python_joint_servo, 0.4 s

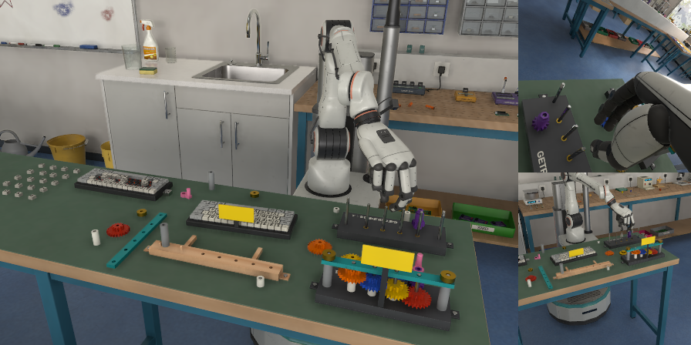R joints -17 -11 116 14 49 -53, 507 234 982, 1 5 -100, 73 69 4, 26, tips 21 43 177, 34 89 178, 9 90 178, -14 58 94, -30 55 85. Torso joints 361. Base. Camera 1560 249 1513, -86 -30 -41, -32 95 0
arm.servo_j([-0.302, -0.187, 2.024, 0.244, 0.853, -0.929])
arm.gripper.move(0.026)
arm.move_thumb(0.021, 0.043, 0.177)
arm.move_index(0.034, 0.089, 0.178)
arm.move_middle(0.009, 0.090, 0.178)
arm.move_ring(-0.014, 0.058, 0.094)
arm.move_little(-0.030, 0.055, 0.085)
torso.move(0.361)
base.move(0.000, 0.000, 0.000)

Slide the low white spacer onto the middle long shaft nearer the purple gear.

arm.servo_j([-0.302, -0.180, 2.038, 0.013, 0.711, -0.459])
arm.gripper.move(0.025)
arm.move_thumb(0.020, 0.042, 0.177)
arm.move_index(0.034, 0.090, 0.178)
arm.move_little(-0.030, 0.055, 0.084)
